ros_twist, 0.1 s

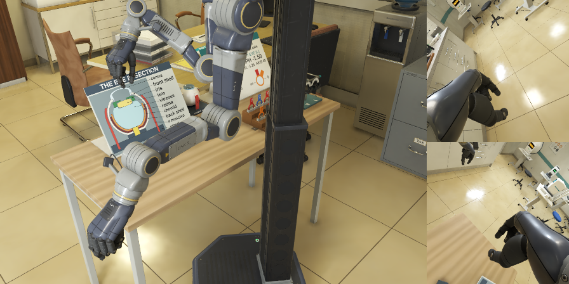R 417 -36 376, -2 1 -100, 57 82 0, 14, tips 15 26 125, 15 67 125, 6 44 74, -10 41 66, -21 39 60. L 424 521 184, 0 -1 -100, -74 -67 1, 17, tips 15 -24 125, 15 -69 126, 7 -44 74, -10 -40 66, -21 -39 59. Base. Camera 215 1212 891, -5 -85 -52, -100 8 -2

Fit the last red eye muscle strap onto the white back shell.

right_twist: {linear: {x: -0.034, y: -0.081, z: 0.015}, angular: {x: 0.03, y: 0.12, z: -0.67}}
right_gripper: {position: 0.015}
right_thumb: {thumb_x: 0.000, thumb_y: 0.000, thumb_z: 0.000}
right_index: {index_x: 0.000, index_y: 0.000, index_z: 0.000}
right_middle: {middle_x: 0.000, middle_y: 0.000, middle_z: 0.000}
right_ring: {ring_x: 0.000, ring_y: 0.000, ring_z: 0.000}
right_little: {little_x: 0.000, little_y: 0.000, little_z: 0.000}
left_twist: {linear: {x: 0.000, y: 0.000, z: 0.000}, angular: {x: 0.00, y: 0.00, z: 0.00}}
left_gripper: {position: 0.017}
left_thumb: {thumb_x: 0.000, thumb_y: 0.000, thumb_z: 0.000}
left_index: {index_x: 0.000, index_y: 0.000, index_z: 0.000}
left_middle: {middle_x: 0.000, middle_y: 0.000, middle_z: 0.000}
left_ring: {ring_x: 0.000, ring_y: 0.000, ring_z: 0.000}
left_little: {little_x: 0.000, little_y: 0.000, little_z: 0.000}
cmd_vel: {linear: {x: 0.000, y: 0.000}, angular: {z: 0.00}}
